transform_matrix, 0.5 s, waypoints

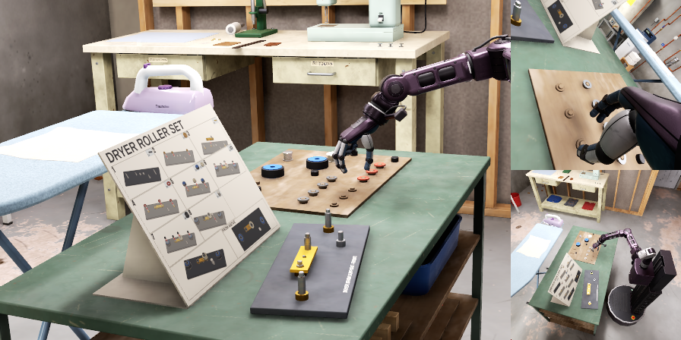R 500 -356 72, 0 0 -100, 90 43 0, 41, tips 12 12 104, 20 66 106, 5 66 105, -9 34 55, -18 33 49. Base. Camera 116 1524 609, 31 -91 -27, -95 -30 -5
matrix: -0.435 0.900 0.001 0.500 0.900 0.435 0.004 -0.356 0.004 0.002 -1.000 0.072; gripper: 0.041; thumb: 0.012 0.012 0.104; index: 0.020 0.066 0.106; middle: 0.005 0.066 0.105; ring: -0.009 0.034 0.055; little: -0.018 0.033 0.049
base: 0.000 0.000 0.000

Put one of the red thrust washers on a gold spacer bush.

matrix: -0.496 0.868 0.000 0.500 0.868 0.496 0.005 -0.447 0.004 0.003 -1.000 0.048; thumb: 0.012 0.011 0.104; middle: 0.005 0.067 0.105
base: 0.000 0.000 -0.001
